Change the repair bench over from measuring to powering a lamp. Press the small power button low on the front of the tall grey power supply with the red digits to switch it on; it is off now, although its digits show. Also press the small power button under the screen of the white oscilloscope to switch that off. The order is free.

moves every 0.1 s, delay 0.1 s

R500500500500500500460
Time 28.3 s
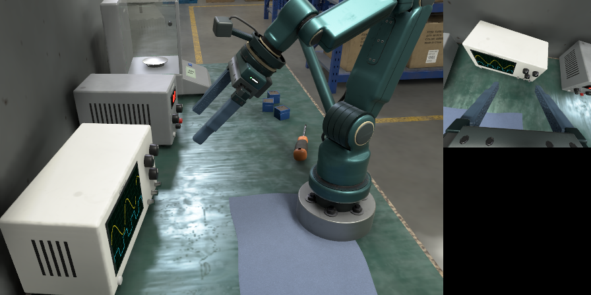C530 R486580403435576505493487599080

R497502496500500500460
R493506490501501500460
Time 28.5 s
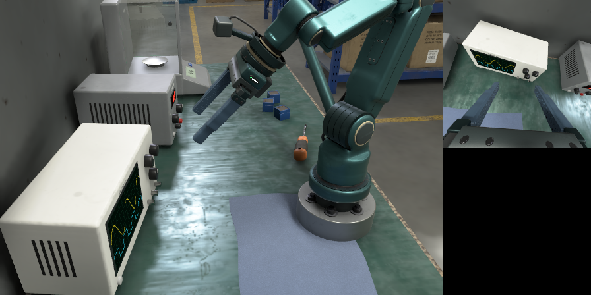C530 R486580403435576505493487599062

R488512483502502500460
R484517476502502500462
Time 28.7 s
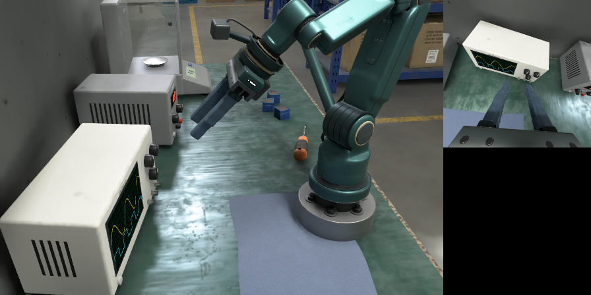C530 R485581401435576506494487599023

R482521470502503501500
R481524467502503501500
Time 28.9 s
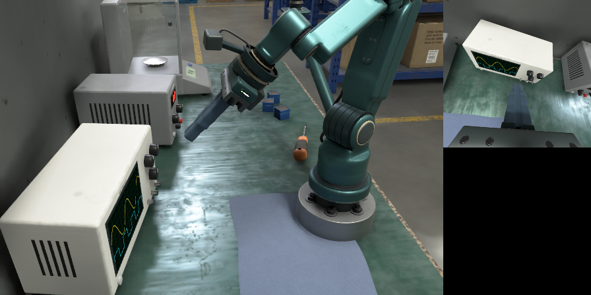C530 R482584397435576508495485599000

R481528464503503502500
R481531463502503502500
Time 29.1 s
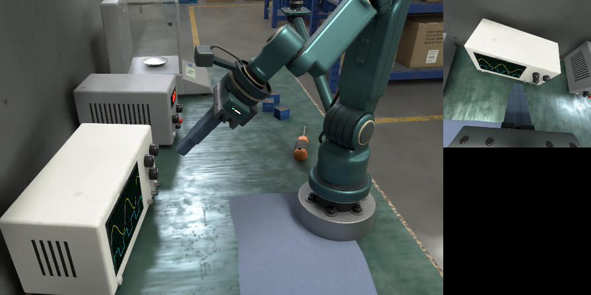C530 R479588392435575511498484599000

R482535461502503502500
R482540460
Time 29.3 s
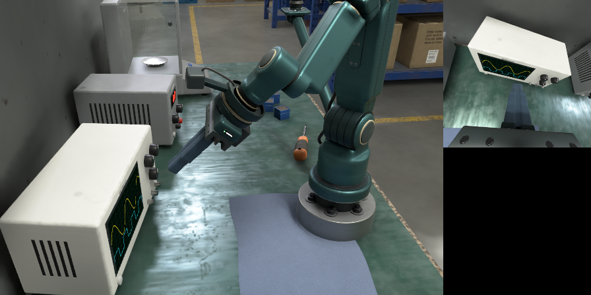C530 R476593386434574514500482598000

R483544461501502502500
R483548462500502502500
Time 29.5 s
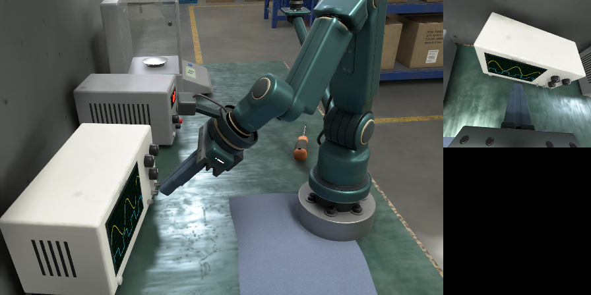C530 R473599379434573516501480598000

R483550464499502502500
R481551466499502502500
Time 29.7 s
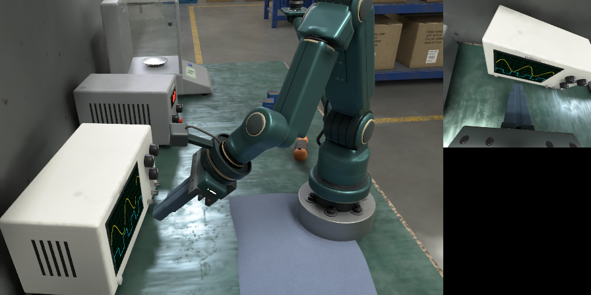C530 R470607373433572517503480598000

R481549470498502502500
R481545475498501502500
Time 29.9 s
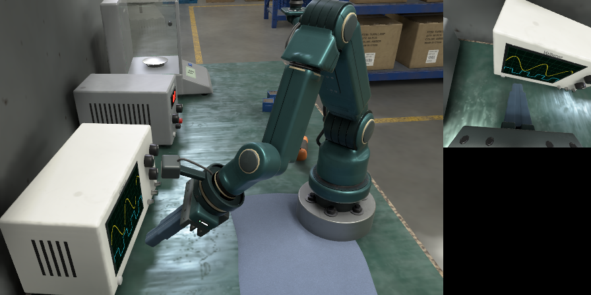C530 R467616367433572518504480598000

R483537481497501502500
R486528486
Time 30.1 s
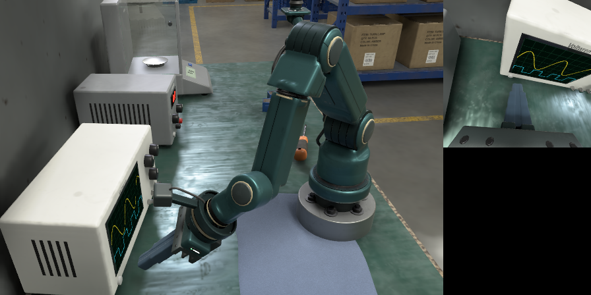C530 R464623363432571518505481598000

R491517492498500502500
R495509496499500501500
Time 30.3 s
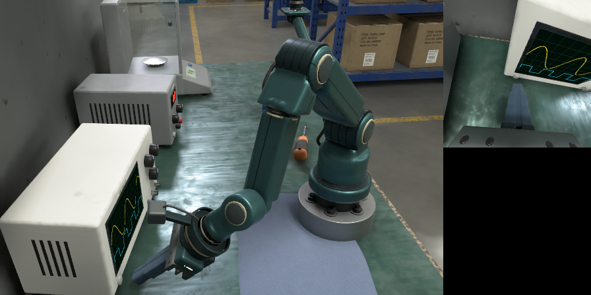C530 R462628361431571517506482598000

hold
R499501499
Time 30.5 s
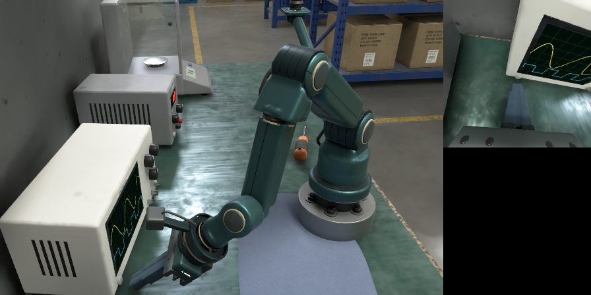C530 R461629360431570517506483598000

hold
hold
hold
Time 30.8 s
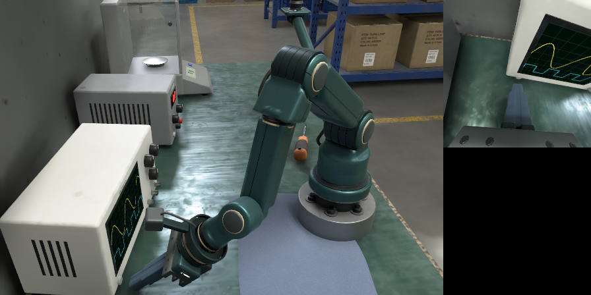C530 R461629360431570517506483598000

R498499500
R495499501
R493499501
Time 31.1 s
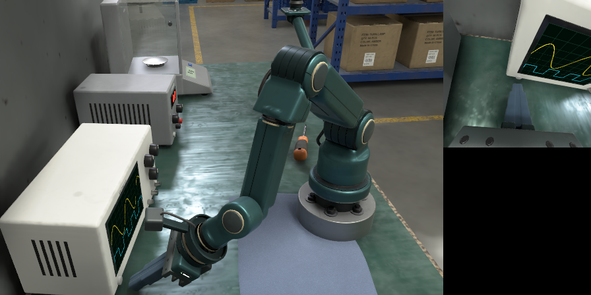C530 R461629360431570517506483598000

R492500501
R493500501
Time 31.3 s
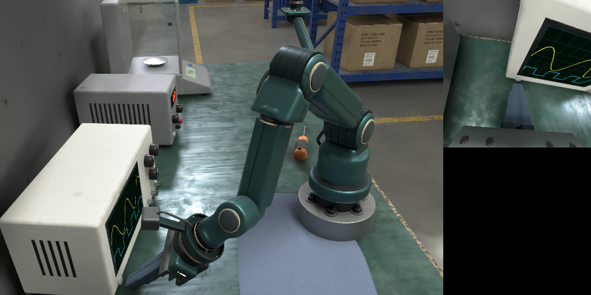C530 R460629360431570517506483598000

R493500501
R494500501
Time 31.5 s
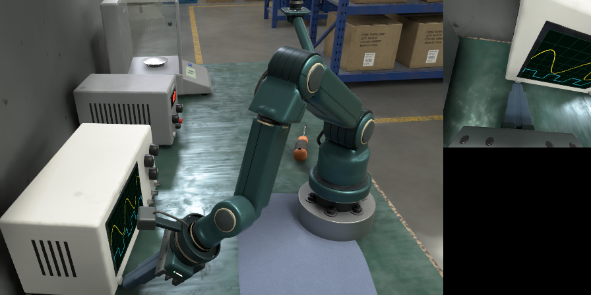C530 R459629360431570517506483598000

R495500500
R496500500
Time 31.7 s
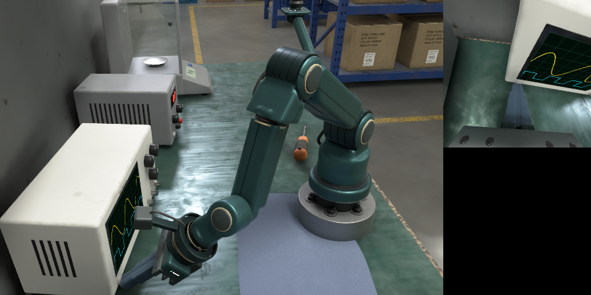C530 R458629360431571517506483598000

R496500500
R500500500
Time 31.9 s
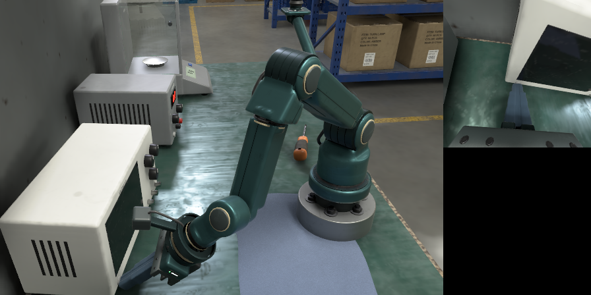C530 R457629360431571516506483598000

hold
hold
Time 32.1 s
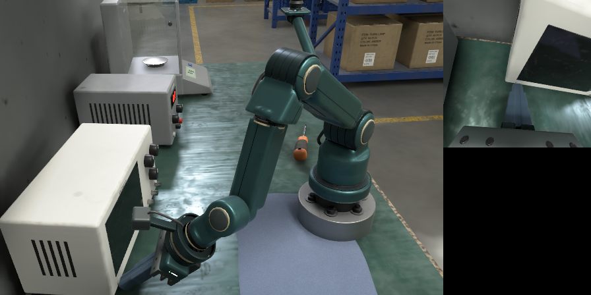C530 R457629360431571517506483598000

hold
hold
hold
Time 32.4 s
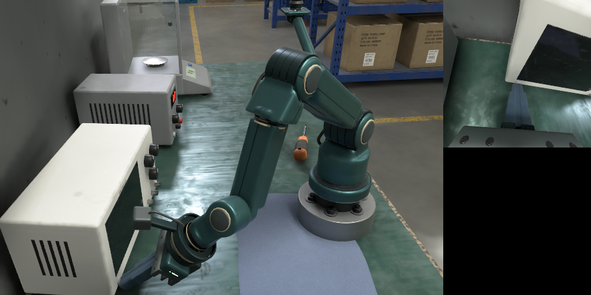C530 R457629360431571517506483598000

R511494506500502498500
R523487514500504496500
R532478526500507493500
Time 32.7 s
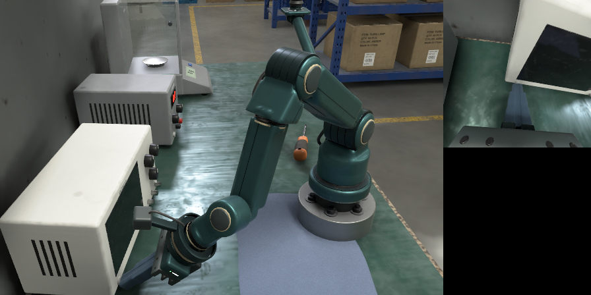C530 R458629361431571517507483598000

R535471538500509492500
R531467549500510492500
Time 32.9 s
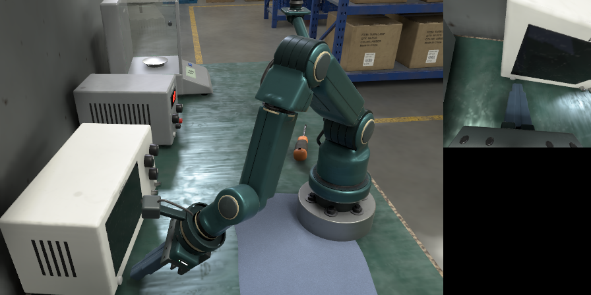C530 R463625364434573519509483598000

R526467557500510493500
R519470563499510493500
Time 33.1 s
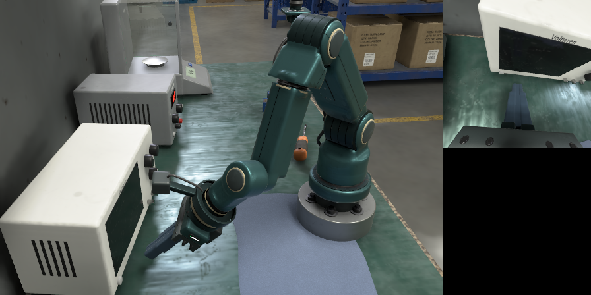C530 R468620371439576522513482598000

R515474567498510494500
R512478569496510495500
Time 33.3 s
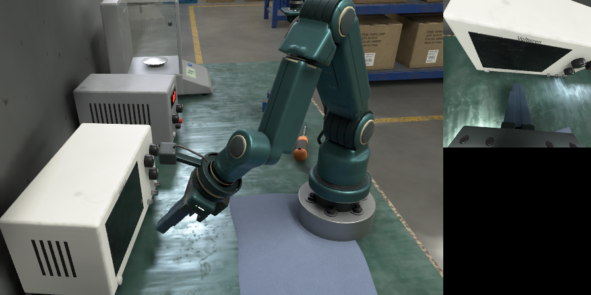C530 R471615381443578525518482597000

R510483570495510496500
R509487571494510497500
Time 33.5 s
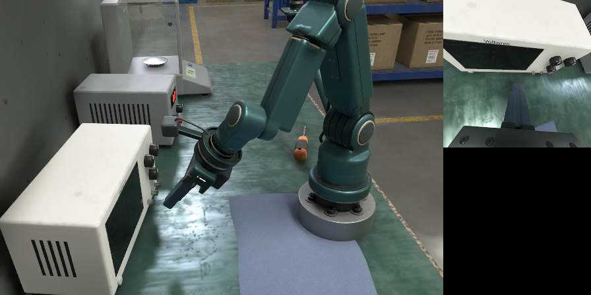C530 R473611393447581526523484596000

R508490571493510499500
R508494571492509501500
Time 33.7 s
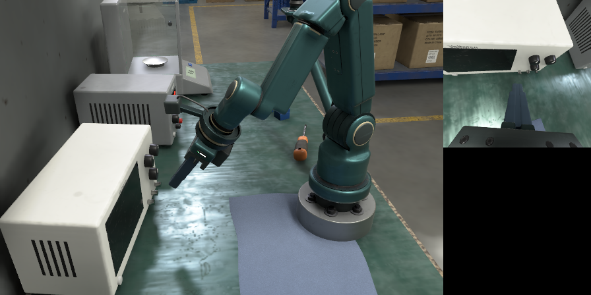C530 R475608404450583526527487595000

R507497571491509503500
R506500568491508505500
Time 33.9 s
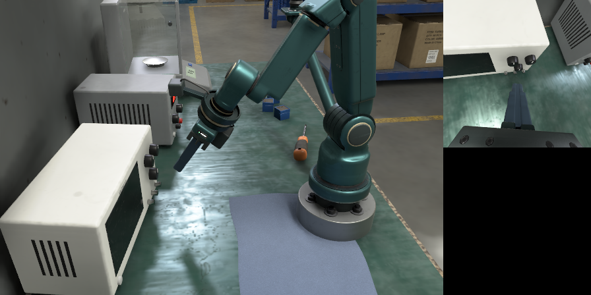C530 R476607415452584524532491594000

R505503565491507506500
R504507563491506507500
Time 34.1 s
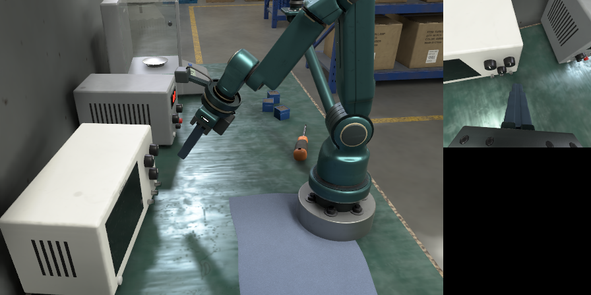C530 R476607427451584522537498593000

R503510564490506509500
R501514566490507511500
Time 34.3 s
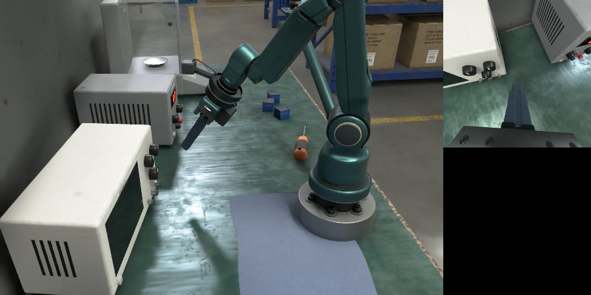C530 R477609437449584518540504592000

R500519567491507512500
R497524567493508513500
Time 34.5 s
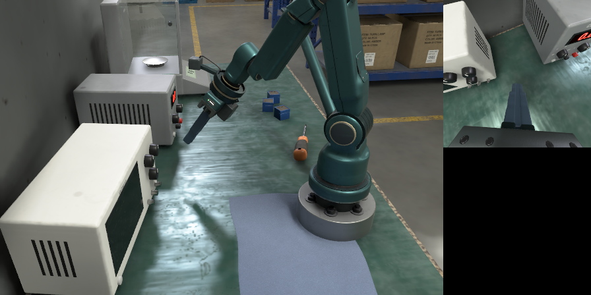C530 R477611447445582515542512590000

R494529566495508512500
R491530562497509512500
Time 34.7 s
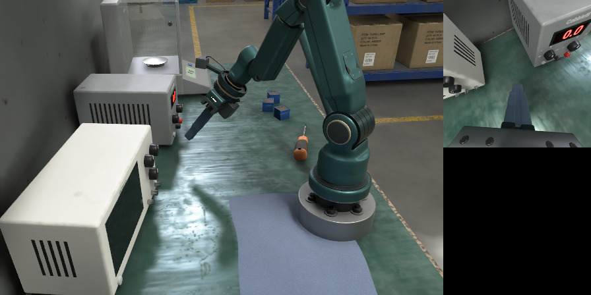C530 R476615457440579513545520587000

R489530556499509510500
R489525545501508509500
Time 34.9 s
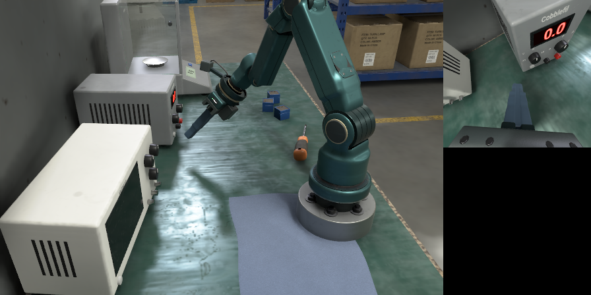C530 R475620468436575513547525585000

R490519534502506507500
R493512522
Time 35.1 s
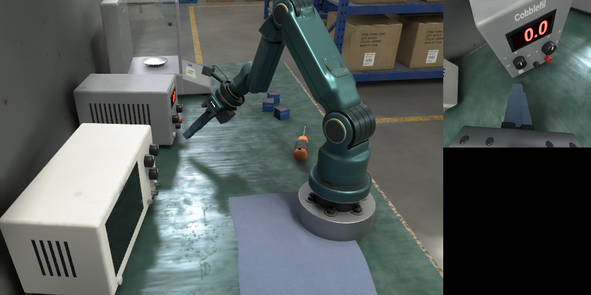C530 R473624476432572516550528582000

hold
hold
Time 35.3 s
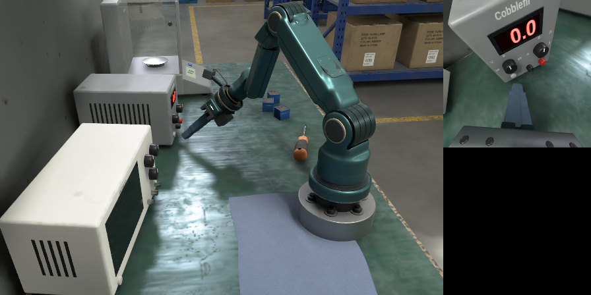C530 R471627480431570518551529581000

R500501502
hold
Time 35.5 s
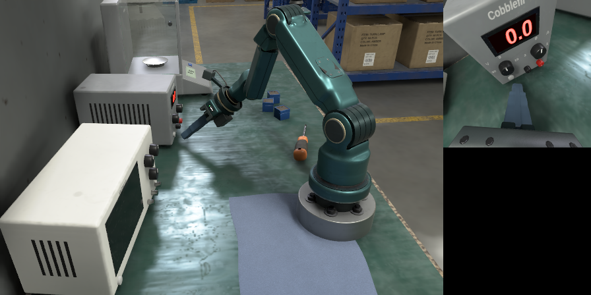C530 R471627481430569519551529581000

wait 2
R497500501
R495500501
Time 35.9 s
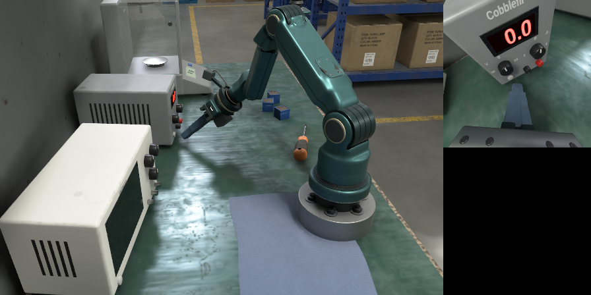C530 R471627481430569519551529581000

R493500501
R493500501
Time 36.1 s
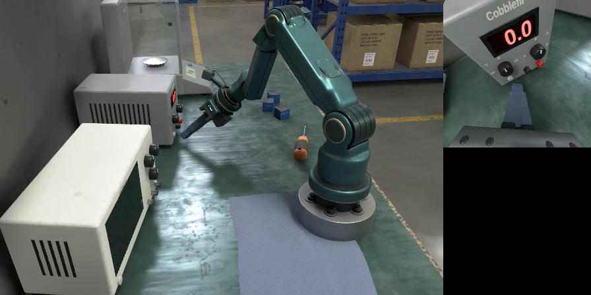C530 R470627481430569519551529581000

R493500501
R493500501
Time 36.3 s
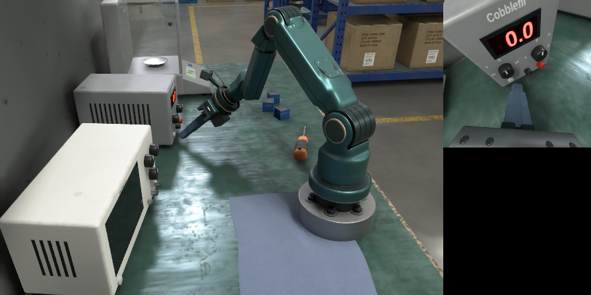C530 R469627481430569519551529581000

R494501501
R495501501500501500500
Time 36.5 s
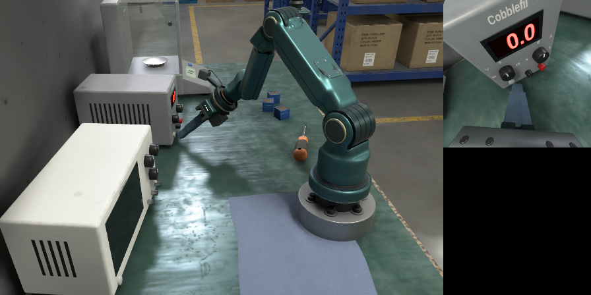C530 R468627482430569519551529581000

R496500501
R496500501
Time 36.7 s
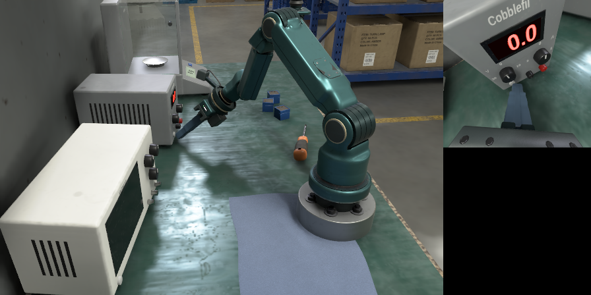C530 R467627482430569519551529581000

R500500500
hold
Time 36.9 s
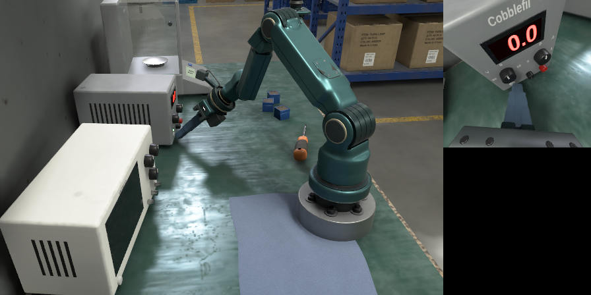C530 R467627482431569520552529581000

hold
hold
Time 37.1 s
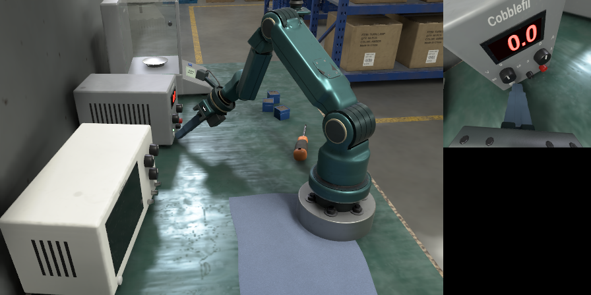C530 R467627482431569520552529581000

hold
hold
R509496499501501500500
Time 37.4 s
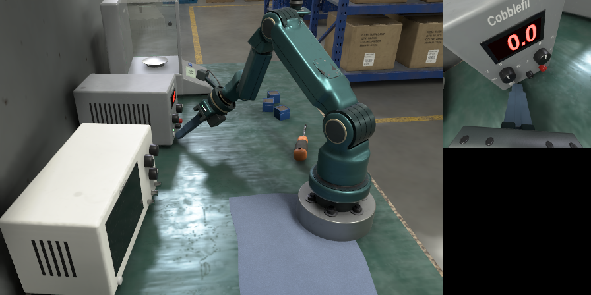C530 R467627482430569520552529581000

R519491498501503500500
R531481496502507500500
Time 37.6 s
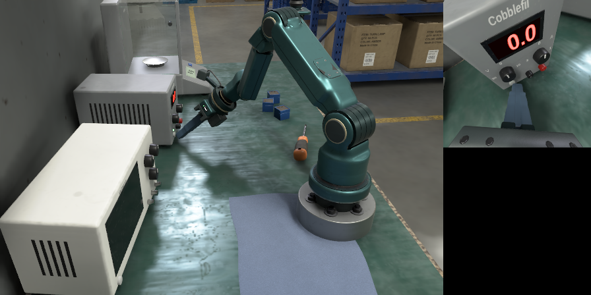C530 R468627482430569520552529581000

R540472494503512500540
R544464492504514500540
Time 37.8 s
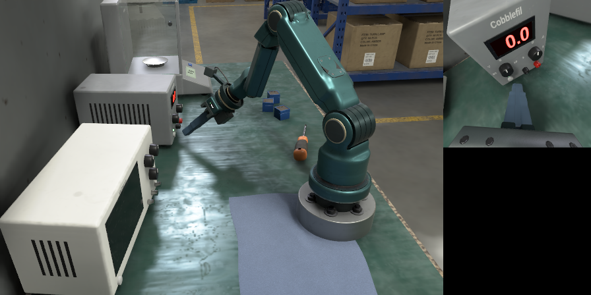C530 R474624481431569524555528579000

R543461491504515500540
R537464492504513499540
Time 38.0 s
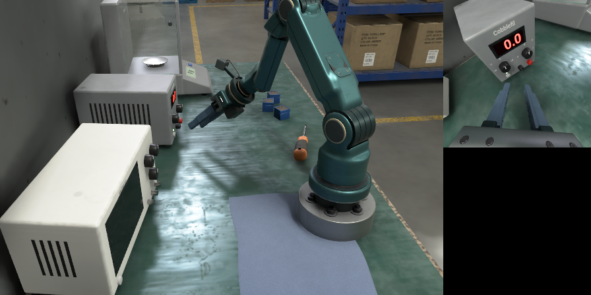C530 R481617480433568531562526574040

R528469493503510499540
R517480496
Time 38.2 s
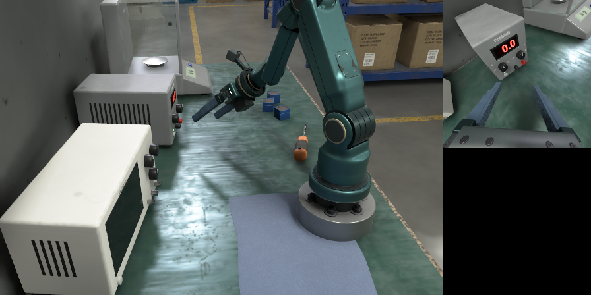C530 R487611479436567538567524570080

R508490498
hold
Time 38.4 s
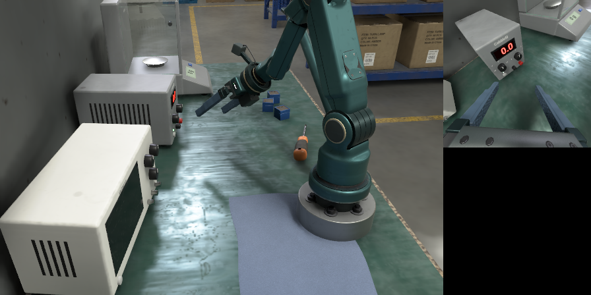C530 R490608478438567540569523568080

hold
hold
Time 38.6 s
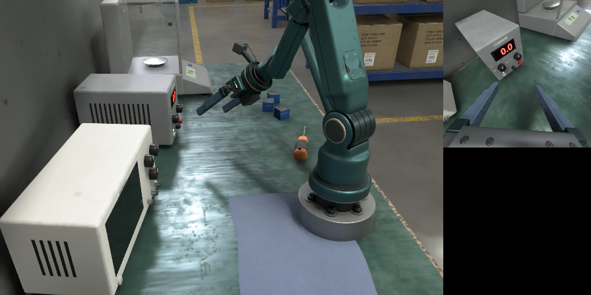C530 R490608478438567541570523568080

hold
hold
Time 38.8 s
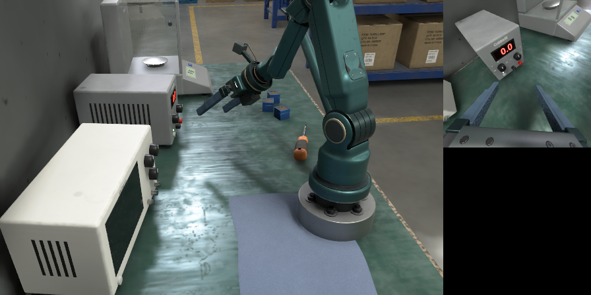C530 R490608478438567541570523568080

hold
hold
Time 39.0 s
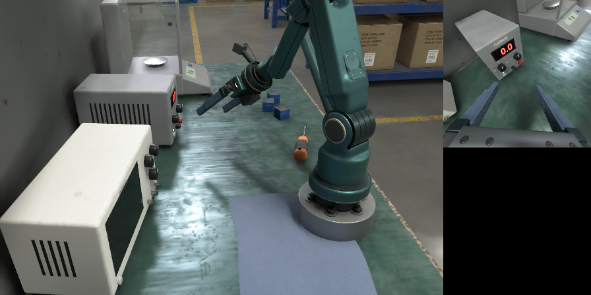C530 R490608478438567541570523568080

hold
hold
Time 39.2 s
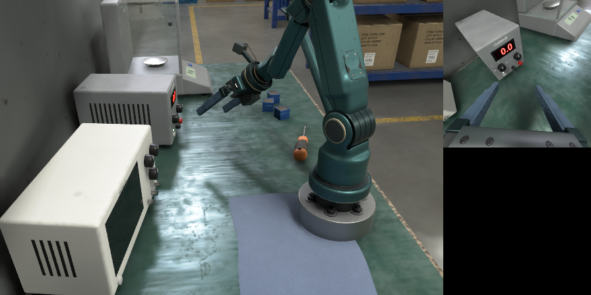C530 R490608478438567541570523568080

done
